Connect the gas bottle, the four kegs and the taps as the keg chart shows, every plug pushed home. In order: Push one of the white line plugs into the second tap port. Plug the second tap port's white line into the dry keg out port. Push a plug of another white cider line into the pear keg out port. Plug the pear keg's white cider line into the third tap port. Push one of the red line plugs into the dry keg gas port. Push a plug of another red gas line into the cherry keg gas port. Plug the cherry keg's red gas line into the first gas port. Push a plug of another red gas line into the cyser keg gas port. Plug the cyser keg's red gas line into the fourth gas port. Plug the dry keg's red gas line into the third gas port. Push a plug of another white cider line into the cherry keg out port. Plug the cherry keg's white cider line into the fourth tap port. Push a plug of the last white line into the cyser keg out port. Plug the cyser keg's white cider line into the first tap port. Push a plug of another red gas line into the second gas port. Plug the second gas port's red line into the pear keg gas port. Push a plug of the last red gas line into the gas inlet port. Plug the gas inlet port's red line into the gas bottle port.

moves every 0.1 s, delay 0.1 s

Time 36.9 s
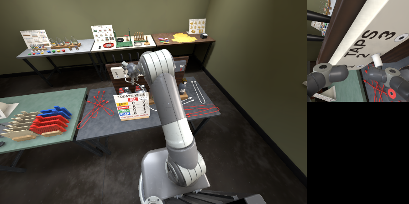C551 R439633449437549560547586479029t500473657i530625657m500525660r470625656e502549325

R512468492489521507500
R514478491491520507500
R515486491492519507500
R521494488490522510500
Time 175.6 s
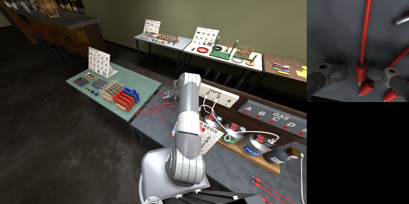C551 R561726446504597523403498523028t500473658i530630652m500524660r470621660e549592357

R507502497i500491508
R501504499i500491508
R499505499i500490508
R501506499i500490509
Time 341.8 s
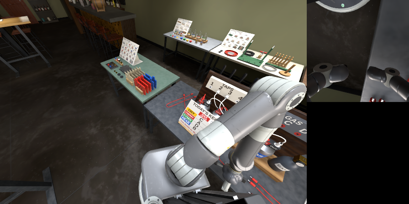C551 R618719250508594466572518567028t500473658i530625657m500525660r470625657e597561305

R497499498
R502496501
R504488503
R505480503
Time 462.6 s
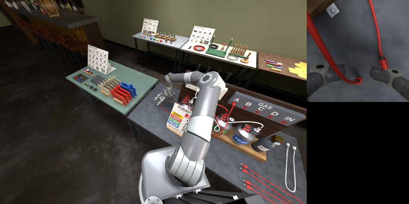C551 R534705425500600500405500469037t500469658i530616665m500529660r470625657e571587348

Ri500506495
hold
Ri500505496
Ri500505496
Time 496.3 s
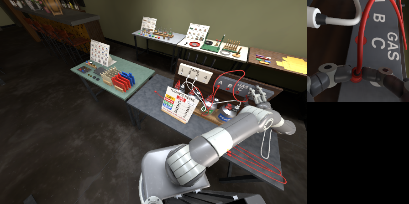C551 R688654386478503598489401501011t500480658i530596676m500514658r470595676e617606308

R500499502
hold
Rt500512494i500499500m500483491
R499499500t500504498m500493497
R499500499500500500500t500499500i500501500m500500501r500500501
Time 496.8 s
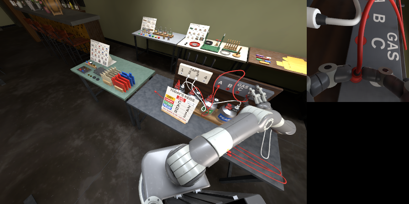C551 R688654386478503597489401501011t500480658i530595676m500514659r470595676e617606308

R498500499t500498500i500501500m500501500r500501500
R498500498t500497500m500502500r500499500
Rt500496500m500503499r500499500
R499499498t500494500i500514492m500508500r500514492
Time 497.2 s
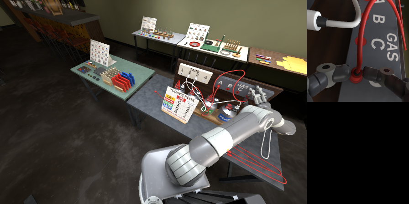C551 R688654385478503597489401501017t500477658i530596676m500517659r470595676e616605308

R501497497t500496499i500517490m500508500r500517491
R504495495t500498500i500516490m500506501r500520487
R505493490i500515490r500516489
R504492485i500512492r500513490
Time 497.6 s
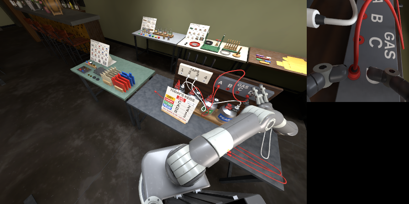C551 R689652383478503597489401501029t500473658i530612666m500524660r470613666e617604307

R503490484i500510493
R503490484r500503497
R502488485
R501485486i500502498r500502498
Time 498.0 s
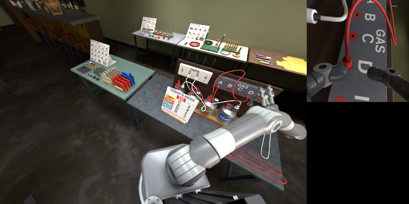C551 R690648376478503597489401501029t500473658i530623658m500525660r470623659e618601304

R498481487r500504496e496484498
R496475487
R492464487
R489454484r500503497
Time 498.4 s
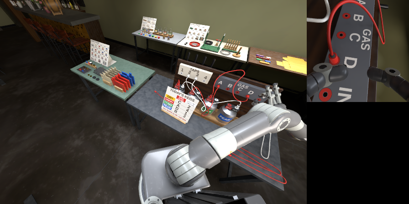C551 R689638371478503598489401501029t500473658i530624657m500525660r470622660e616593302

R484450482
R481452480
R479455475
R480458471r500503497e480462487
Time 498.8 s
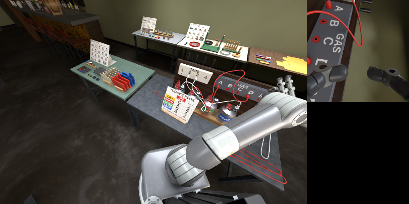C551 R681615361479503598489401501029t500473658i530624657m500525660r470621660e607569297

R483461471
R488465475
R492473481r500503497
R495481487500499500500
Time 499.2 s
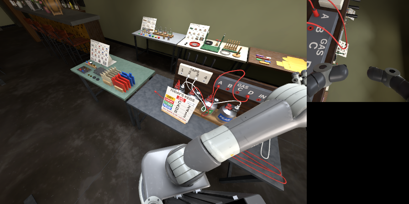C551 R675600350479503598489401501029t500473658i530624657m500525660r470620661e600557291

R498490494
Rr500503497
hold
Rr500503497
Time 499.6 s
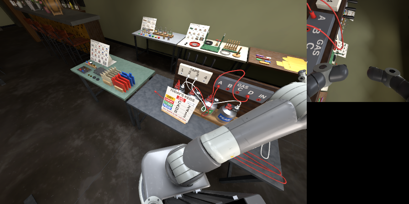C551 R674598348478504598489401501029t500473658i530624657m500525660r470618663e599556290

Rr500507494 B500500501
B503500510
B509500527
R498500503 B515501544
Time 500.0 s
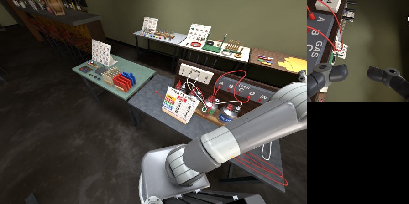C551 R674598348478503597489401501029t500473658i530624657m500525660r470623659e600556289

R497500505 B518501556
B519501558
B519501555
B516501546
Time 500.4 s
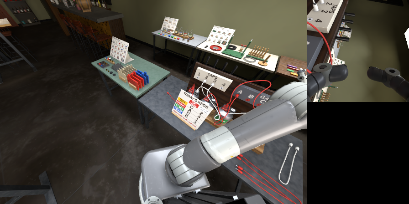C551 R674598349478503597489401501029t500473658i530624657m500525660r470625657e600556287

R500500500 B510500530
R501500497 B504500512
hold
hold
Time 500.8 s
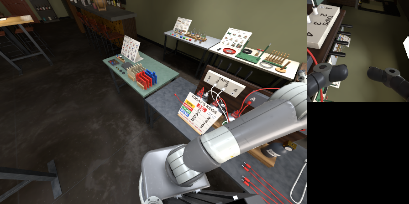C551 R674598348478503598489401501029t500473658i530624657m500525660r470625657e599556290

hold
hold
hold
hold
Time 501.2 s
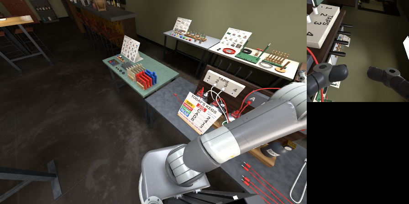C551 R674598348478503597489401501029t500473658i530624657m500525660r470625657e599556290

hold
R488502506
R475504513
R461504521
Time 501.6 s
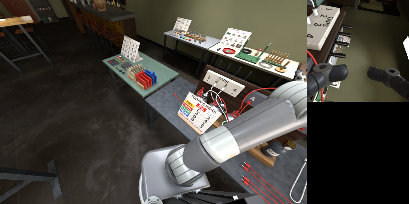C551 R670598350478503597489401501029t500473658i530624657m500525660r470625657e597555291

R451504525
R446502525498500500500
R446499524497499499500e456477516
R448497524494498499500
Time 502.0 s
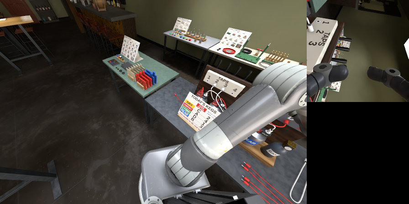C551 R649600361479504598489401502029t500473658i530624657m500525660r470625657e583545297

R451496525492498499500
R454495525491499498500
R455496526490498498500
R457497530488498499500e460482488
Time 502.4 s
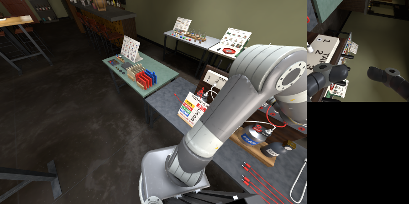C551 R626598374477518596486402515029t500473658i530624657m500525660r470625657e558534300

R461498535487498498500e465485484
R463500540487497495500
R466503546487495491500
R470508551487492485500
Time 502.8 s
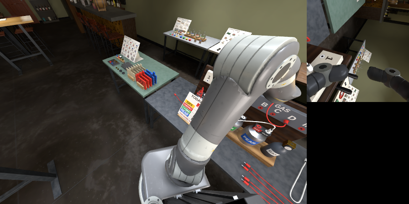C551 R611598389474535590481407530029t500473658i530624657m500525660r470625657e547529296

R475512554488489480500
R479517553489485477500
R482520552489483475500e487519543
R484524549490482475500e487523546
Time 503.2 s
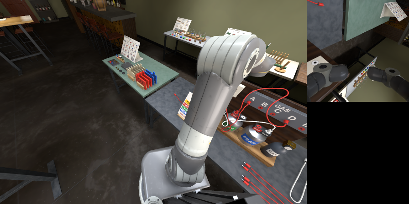C551 R600607414473562574442428539029t500473658i530624657m500525660r470625657e540535311

R484528545490480476500
R485533540491478476500
R485537536491478478500
R483542532491477480500
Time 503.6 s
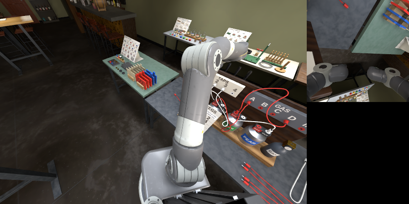C551 R593621432477581554411460522029t500473658i530624657m500525660r470625657e536548330

R482547528492476481500
R482551522493476483500
R482553518494477486500
R482554515495479489500
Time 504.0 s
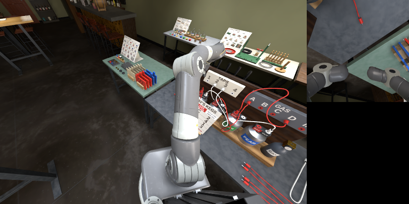C551 R586641441482591538402483494029t500473658i530624657m500525660r470625657e534559341

R482556512496481491500
R483556510498483493500
R485556509500485494500
R486556509501488496500
